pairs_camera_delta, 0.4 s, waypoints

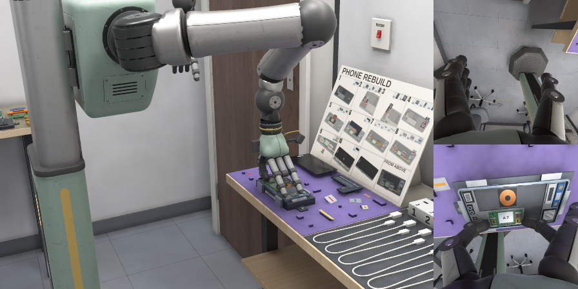R 152 107 1457, 7 96 28, 39 24 -89, 53, tips 0 -36 131, 23 102 129, 0 34 133, -23 102 129. L -96 -243 1800, 4 94 34, 40 29 -87, 126, tips 0 76 145, 23 -74 147, 0 -74 147, -23 -74 147. Base. Camera 632, -4 -94 -34

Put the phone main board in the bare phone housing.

R: position x=-1 y=-20 z=-7 rotation rx=-0.2 ry=+0.0 rz=-0.1 grip=+1 thumb thumb_x=+0 thumb_y=+0 thumb_z=+1 index index_x=+0 index_y=+1 index_z=+0 middle middle_x=+0 middle_y=+0 middle_z=+0 ring ring_x=+0 ring_y=+1 ring_z=+0 | L: position x=+0 y=+0 z=+0 | base forward=+0 left=+0 turn_left=+0.0
